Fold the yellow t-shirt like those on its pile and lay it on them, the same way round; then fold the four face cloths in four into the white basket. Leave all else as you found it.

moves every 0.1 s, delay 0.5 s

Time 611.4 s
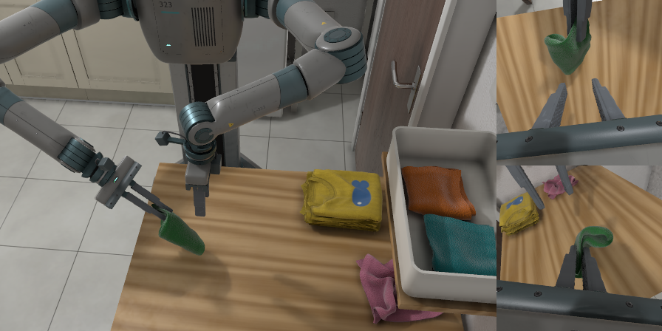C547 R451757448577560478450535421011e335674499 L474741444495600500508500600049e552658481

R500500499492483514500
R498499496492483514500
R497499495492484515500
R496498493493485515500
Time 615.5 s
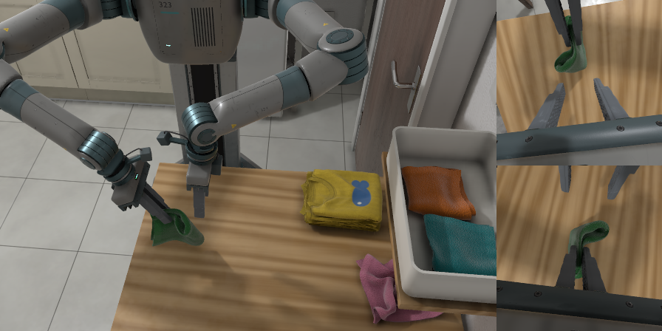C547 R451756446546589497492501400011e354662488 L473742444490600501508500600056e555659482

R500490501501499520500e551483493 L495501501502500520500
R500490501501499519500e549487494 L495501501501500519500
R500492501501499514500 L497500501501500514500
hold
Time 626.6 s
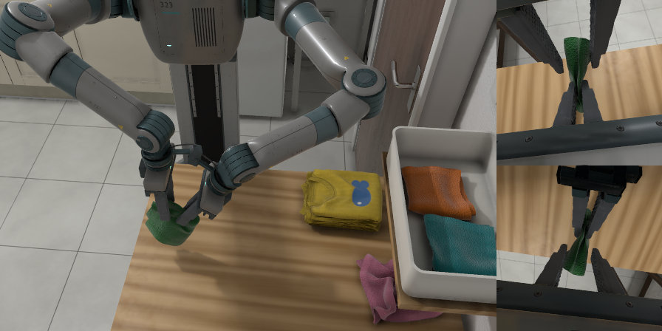C547 R451747446499600500492500400046e386643483 L459756444443582504508501600011e569687486

R466503497498500502497 L512490499498500480500
R463504496498500503500 L516488498498499480500e475465491
R459508494498500503500 L520485497498499480500e476464493
R455511493497500502500e468518506 L524484496498500480500
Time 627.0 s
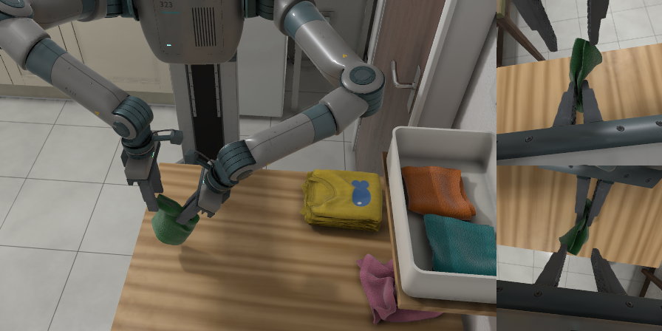C547 R445739446505600499492500400046e375638487 L459755444447584504508501600011e568685486

R452516491497500502500e465524506 L527483496498500479500
R448521490497500502500e464528506 L528481496498500479500
R456520492e471525505 L524483497499500483500
R471513496e482518503 L516488498499500489500
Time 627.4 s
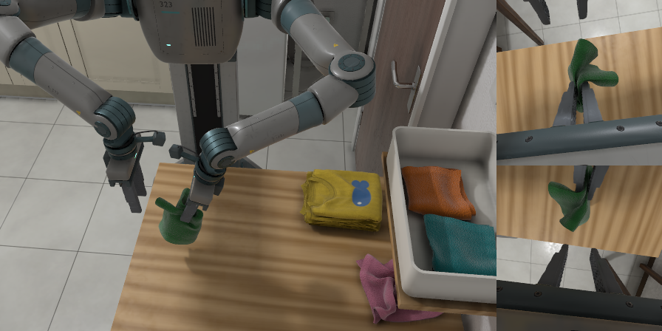C547 R434740444503600497492497400042e368638489 L463752443466594502508500600011e561674482

Re493510500
R497501500 L504498501
hold
hold
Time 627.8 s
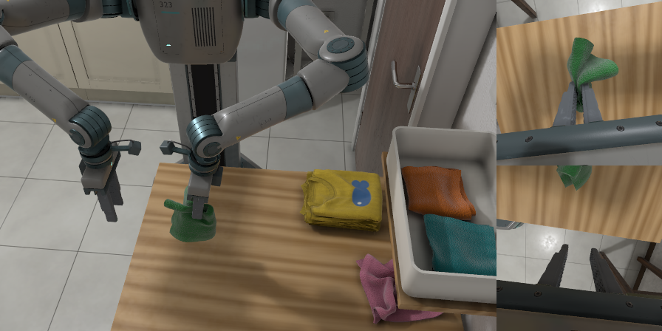C547 R418746441501600494492494400042e356643492 L472747442488599501508500600011e554663481

R500499501
L500499501
hold
R501498501
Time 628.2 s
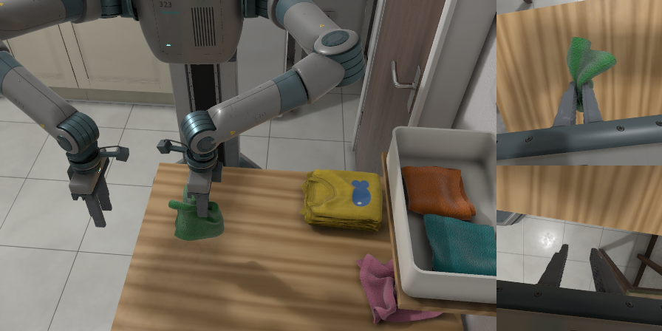C547 R413749440500600493492493401042e351647493 L475745441495600500508500600011e552659481

hold
R501498501
hold
hold
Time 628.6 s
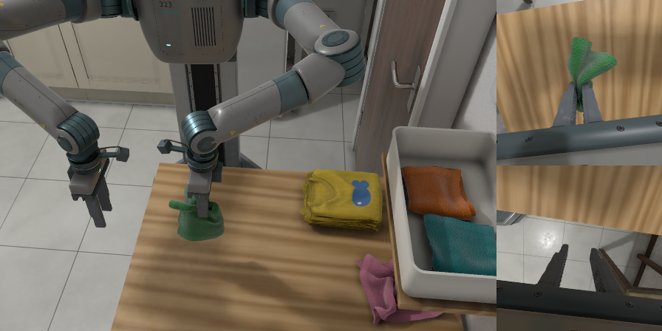C547 R413749440500600493492493401042e351647493 L475745441495600500508500600011e552659481

hold
hold
hold
L507491497500493499500
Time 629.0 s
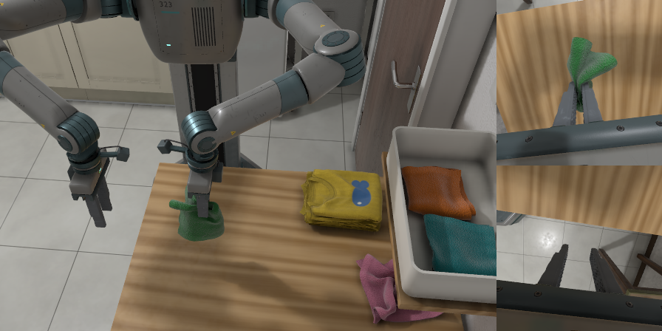C547 R413748440500600493492493401042e351647493 L475745441494600500508500600011e552659481

L513483493501486498500
L519475489502480498500
L522472489502478498500
L525471489502477498500
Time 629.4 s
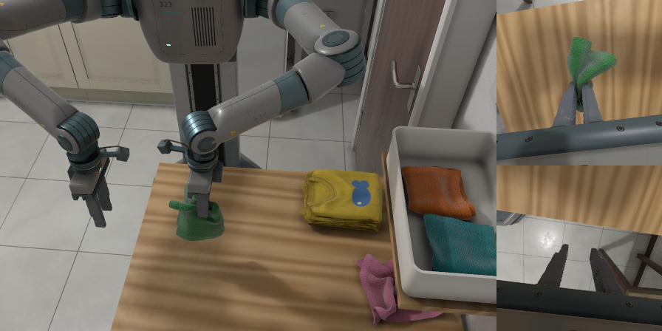C547 R413748440500600493492493401042e351647493 L475745441494600500508500600011e552659481

L526470490502477498500
L527469491502477497500
L528468491502477497500e507482508
L529467491501477497500
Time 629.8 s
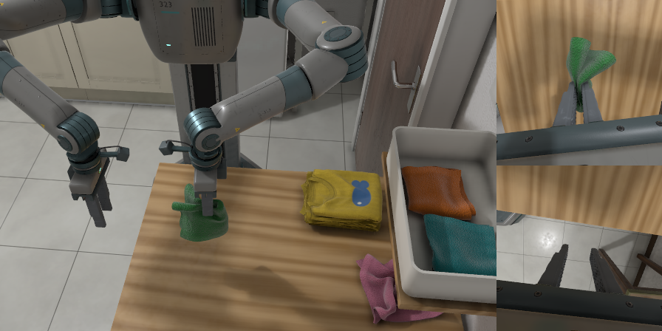C547 R413748440500600493492493401042e351647493 L479740439496600501494499600011e553657482

L530467492501477498500
L532466492502477498500
L533465493502477498500
L534465493502477497500
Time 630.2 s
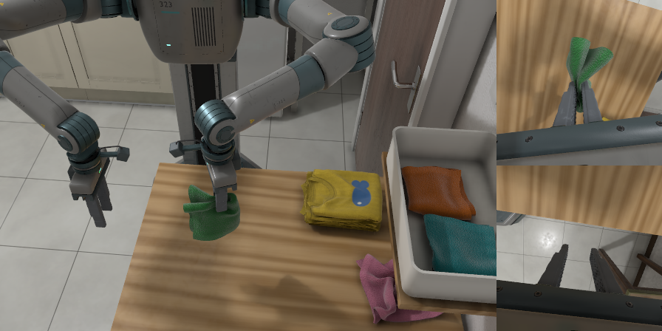C547 R413748440500600493492493401042e351647493 L487731435498600502469497595011e556652484

L533464493502477497500e504483509
L534463493502477497500
L535462493501478498500
L537461494500481497500
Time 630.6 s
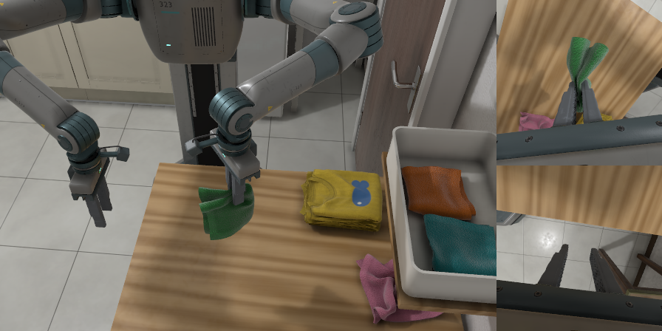C547 R413748440500600493492493401042e351647493 L497720432499600504446497584010e560646487

L538459495499486497500
L540456496498489497500e507482512
L542453497497491497500e508481514
L544452498497491497500e508480515
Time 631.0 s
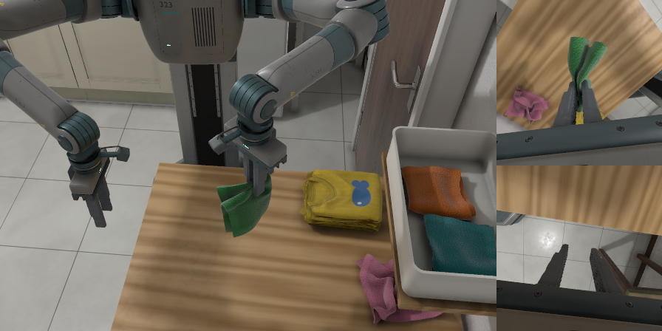C547 R413748440500600493492493401042e351647493 L508709430501600506427497568010e562640491

L546451499497491496500
L547452499497491496500
L548454500497491496500
L549458500497491496500
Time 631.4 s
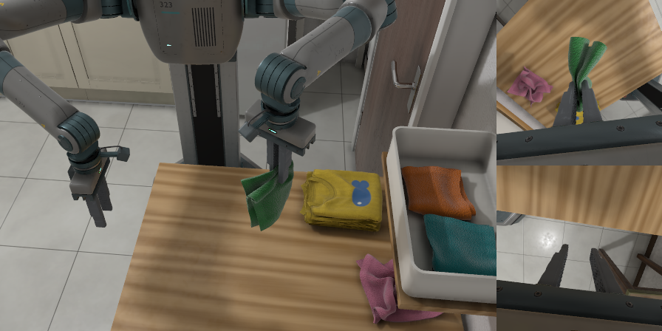C547 R413748440500600493492493401042e351647493 L520696428503600505417499555010e566635495

L549462500497491496500e503489510
L549467500497491496500e502490508
L549470501497490496500e501491506
L551473501498490495500e499493505
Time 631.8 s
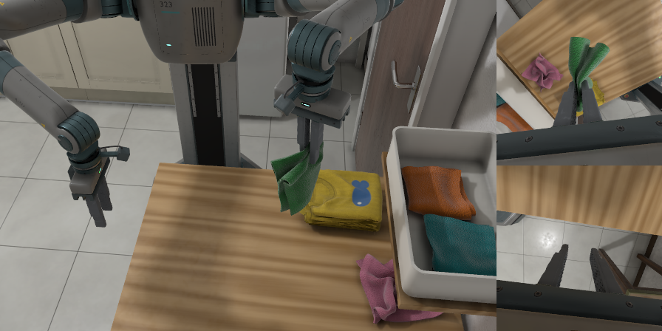C547 R413748440500600493492493401042e351647493 L535680427506600502412504547010e569629500

L551475502498490495500e498495503
L552480502499490495500e498497501
L552485502499490495500
L552491501499491495500
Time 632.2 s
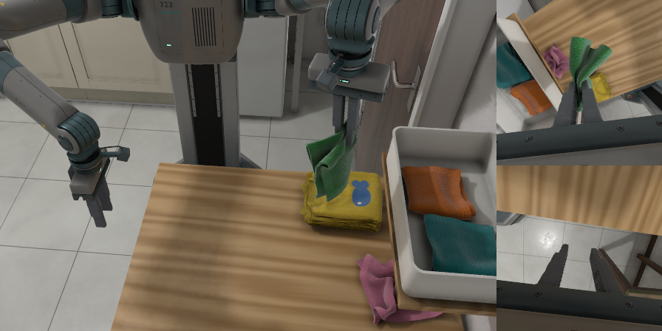C547 R413748440500600493492493401042e351647493 L551668427509600500408508539010e572625504

L553496501499491495500
L553500501499492494500
L554502501499492494500
L553504501499492494500e497508492
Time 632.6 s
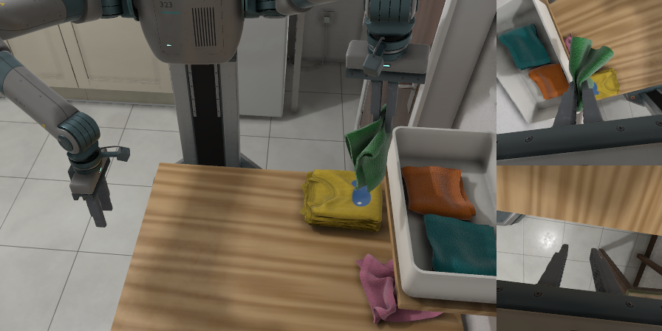C547 R413748440500600493492493401042e351647493 L568661427513599500405513528010e573622507

L551505502500492495500e493510490
L548506502500493494500e493510489
L543506503500493494500e493511488
L538508503500495495500e495513489
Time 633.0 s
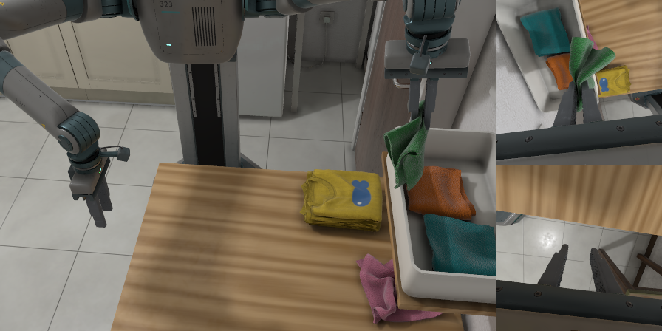C547 R413748440500600493492493401042e351647493 L585660427518598501404518520010e574623507

L534512504500496496500e498514490
L530518505501498497500e503515493
L528522505501498497500e507516496
L525526506501499497500e513515500
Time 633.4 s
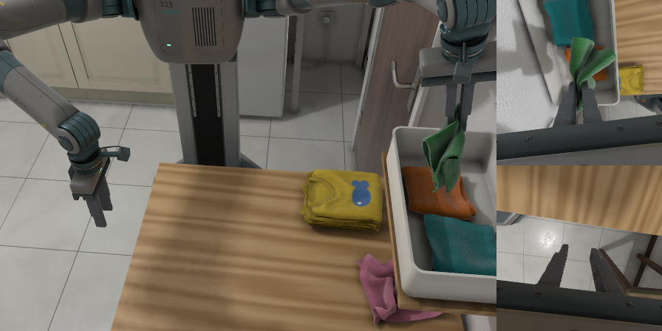C547 R413748440500600493492493401042e351647493 L602662427523597502403523512010e574626505

L521528506501499497500
L513521505
hold
hold
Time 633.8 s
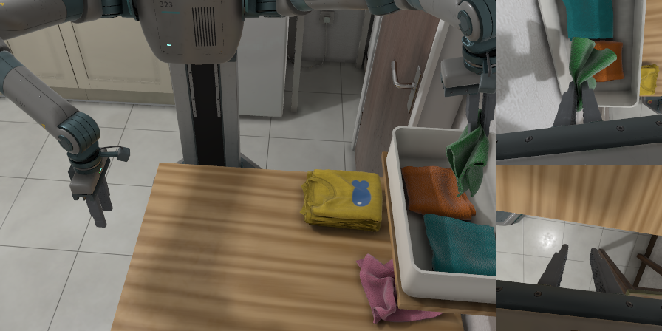C547 R413748440500600493492493401042e351647493 L613667428527596504404526509010e575629504

hold
hold
hold
L499499502500499499500
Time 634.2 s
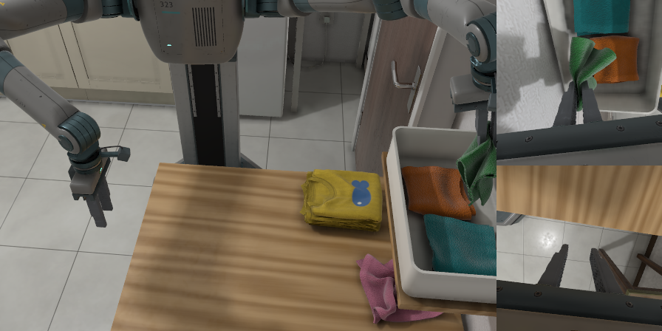C547 R414748440500600493492493401042e351647493 L620675429529596506405529509010e581633505

hold
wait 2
L499499502
L500504502499500498500
L501509502
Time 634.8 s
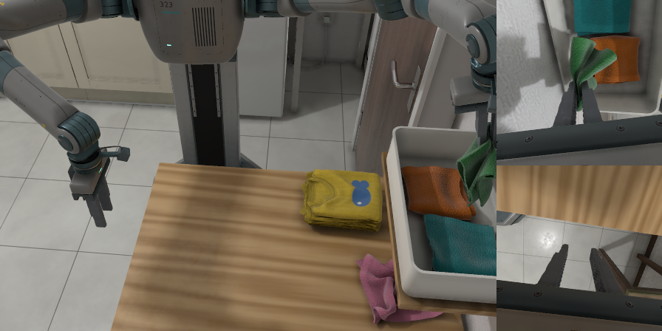C547 R413748440500600493492493401042e351647493 L620675429529595506405529509010e582634506

L501514502499499497500
L500516502499499497500
L496517502
L492517503500500498500
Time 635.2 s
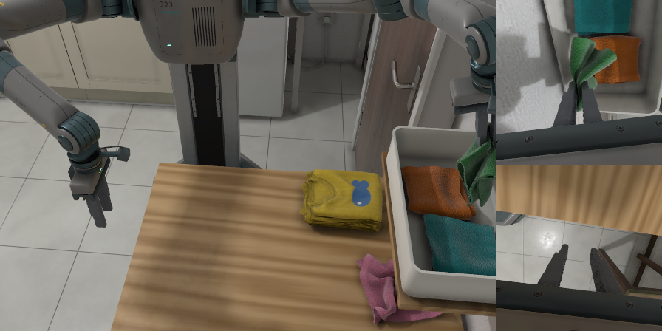C547 R413748440500600493492493401042e351647493 L620676429530595506405529508010e581634505

L488517503500500498500
L485516504
L484515503499500498500
L484513503e502501501
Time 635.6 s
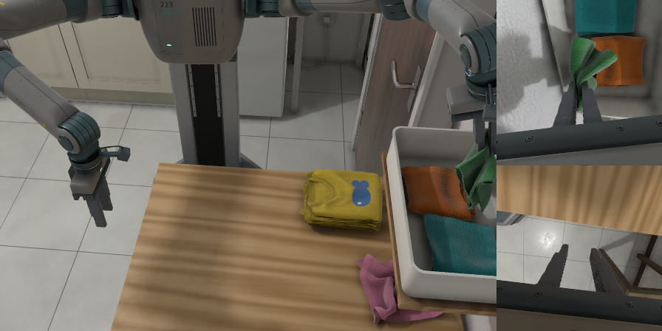C547 R413748440500600493492493401042e351647493 L621680429532594506406532508010e585635508

L485512503
L486511504500499499500
L486509504
L486508503500499498500
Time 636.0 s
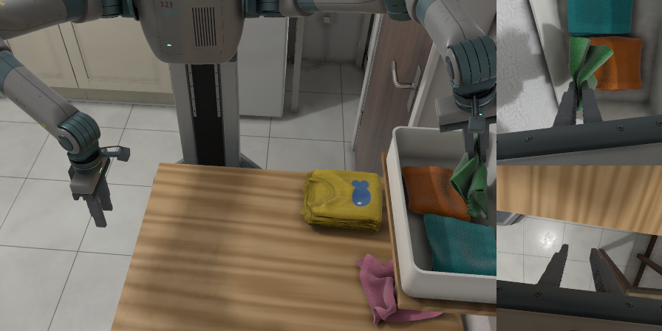C547 R413748440500600493492493401042e351647493 L618686429534594506406533508010e588637510

L489505502
hold
hold
hold
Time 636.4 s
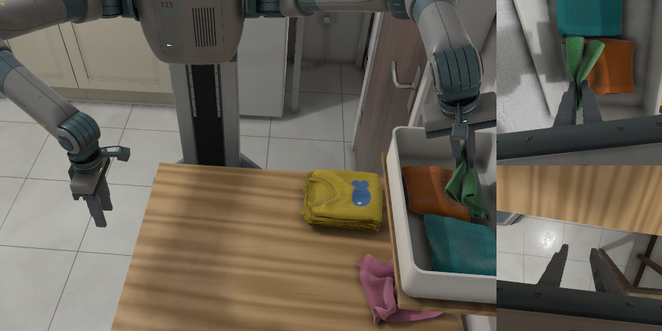C547 R413748440500600493492493401042e351647493 L613691430535594505407535508010e590637512

hold
hold
hold
hold
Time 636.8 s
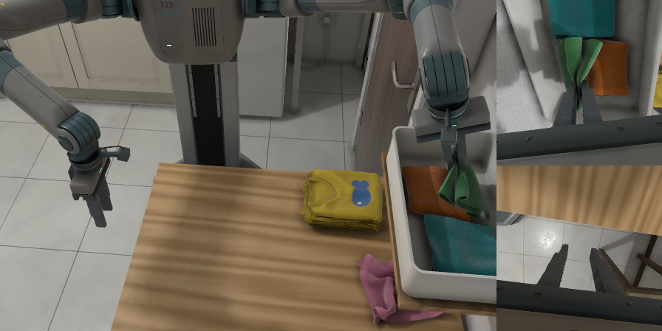C547 R413748440500600493492493401042e351647493 L610693430536593506407536508010e590637512

L498498502
hold
hold
hold
L499498501
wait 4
L496494502499500498500
L494490502499500496500
L491488503499500495500
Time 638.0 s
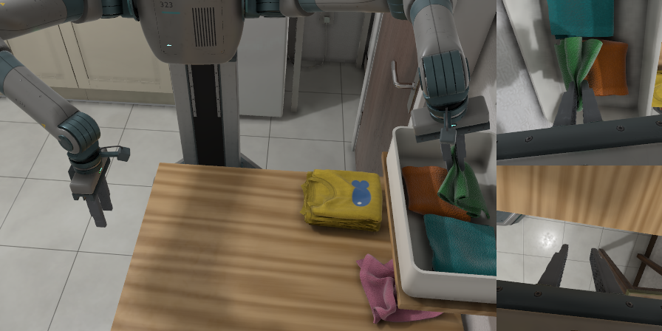C547 R413748440500600493492493401042e351647493 L610693430536593506407535508010e590637512

L490491503500500495500
L488496503500500496500
L488502503
L487507503500499497500
L487511503
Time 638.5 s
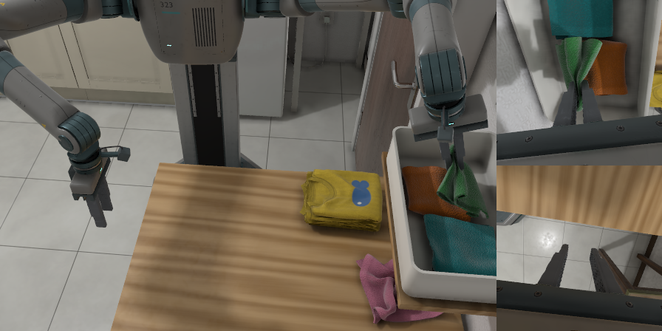C547 R413748440500600493492493401042e351647493 L609691430538592505408537508010e590637512

L488513502500500500500
L489513502500500502500
L491514502500500504500e500505497
L492514503500500504500
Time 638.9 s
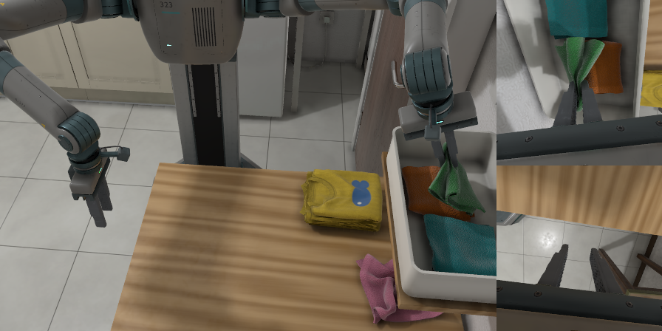C547 R413748440500600493492493401042e351647493 L606691430541591505409541508010e589635512

L495510502
hold
hold
hold
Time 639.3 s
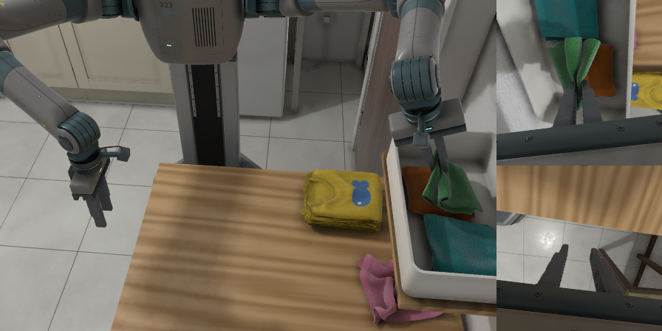C547 R413748440500600493492493401042e351647493 L602695431541591505409540508010e590636512

hold
hold
L498502502500499502500
L497506502500499504500
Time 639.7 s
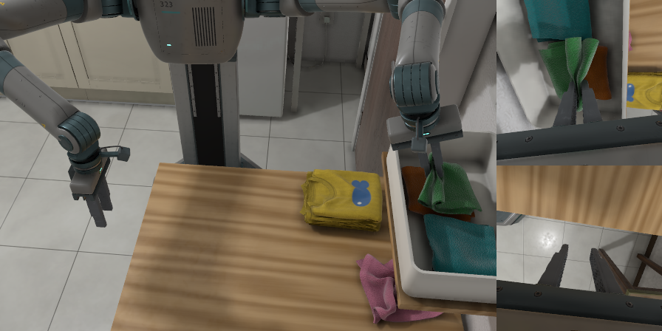C547 R413748440500600493492493401042e351647493 L601699431538592505408537509010e591637512

L497509502500500505500
L497510501500500506500
L498510501500500506500
L498510502500500506500
L498507502
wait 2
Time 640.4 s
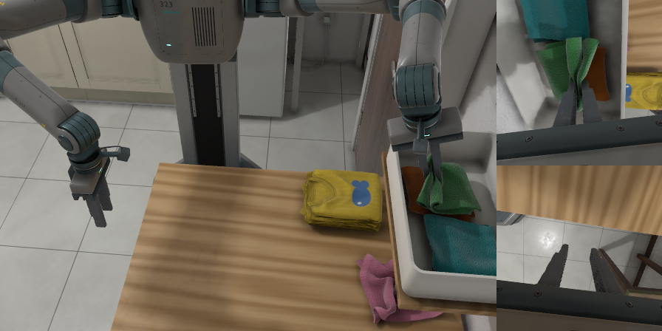C547 R413748440500600493492493401042e351647493 L600700431535594506406534508010e591639512

hold
hold
L499499501500500501510
L499499501500500502500
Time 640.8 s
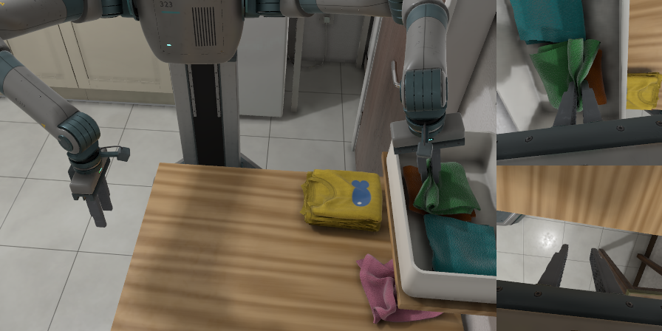C547 R413748440500600493492493401042e351647493 L600704431529596506405529509010e593641512

L498499501
L498499502500499503510
L497499502
L497498502500500502500
L495494502501500502500
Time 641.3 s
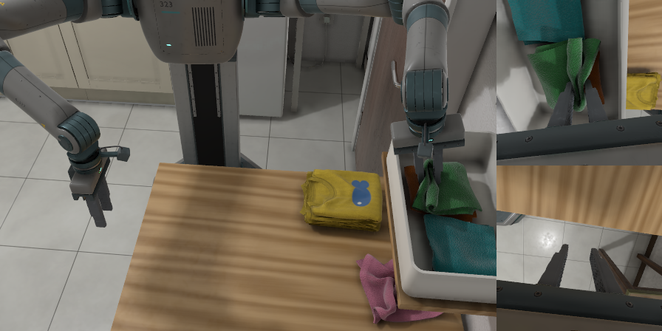C547 R413748440500600493492493401042e351647493 L600704431528596506404528509020e593641512

L494488502
L493481502500500502500
L494475502500500502500
L496472501500500503503
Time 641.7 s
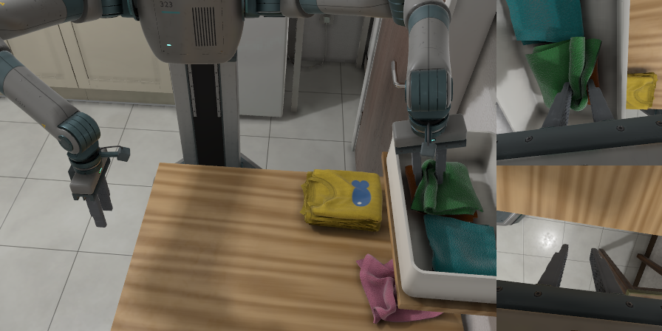C547 R413748440500600493492493401042e351647493 L599704431525597506404525508030e593642512

L499471500500500505500e488491493
L500471498501500507500e484491492
L502470497500500508497
L503468495499500508500
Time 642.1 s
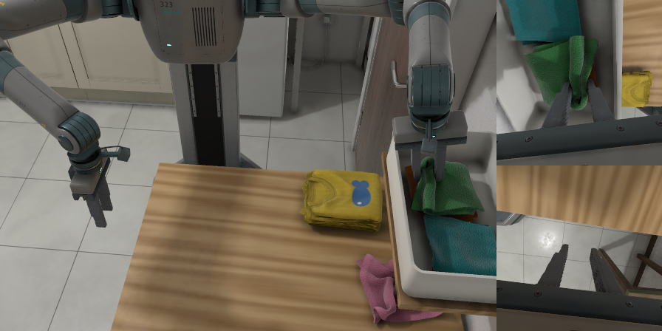C547 R413748440500600493492493401042e351647493 L598701431523597507403523509030e593641512

L505467494498500508500
L507465491497501509500
L507466489497501509500
L505475492
